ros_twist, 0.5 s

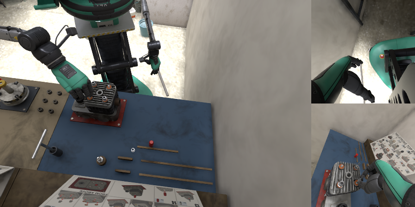R 427 -132 987, 5 4 -100, 82 57 6, 1, tips 15 36 124, 16 58 125, 7 44 67, -10 41 59, -21 41 54. L 73 212 636, -60 -27 -76, -63 -43 65, 96, tips 15 12 123, 21 -106 124, 4 -106 125, -13 -107 122, -28 -104 102. Base. Camera 811 -29 1522, -44 20 -87, 31 95 6

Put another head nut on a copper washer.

right_twist: {linear: {x: -0.002, y: -0.002, z: -0.007}, angular: {x: -0.02, y: 0.04, z: 0.01}}
right_gripper: {position: 0.000}
right_thumb: {thumb_x: 0.000, thumb_y: 0.000, thumb_z: 0.000}
right_index: {index_x: 0.000, index_y: 0.000, index_z: 0.000}
right_middle: {middle_x: 0.000, middle_y: 0.000, middle_z: 0.000}
right_ring: {ring_x: 0.000, ring_y: 0.000, ring_z: 0.000}
right_little: {little_x: 0.000, little_y: 0.000, little_z: 0.000}
left_twist: {linear: {x: 0.000, y: 0.000, z: 0.000}, angular: {x: 0.00, y: 0.00, z: 0.00}}
left_gripper: {position: 0.096}
left_thumb: {thumb_x: 0.000, thumb_y: 0.000, thumb_z: 0.000}
left_index: {index_x: 0.000, index_y: 0.000, index_z: 0.000}
left_middle: {middle_x: 0.000, middle_y: 0.000, middle_z: 0.000}
left_ring: {ring_x: 0.000, ring_y: 0.000, ring_z: 0.000}
left_little: {little_x: 0.000, little_y: 0.000, little_z: 0.000}
cmd_vel: {linear: {x: 0.000, y: 0.000}, angular: {z: 0.000}}
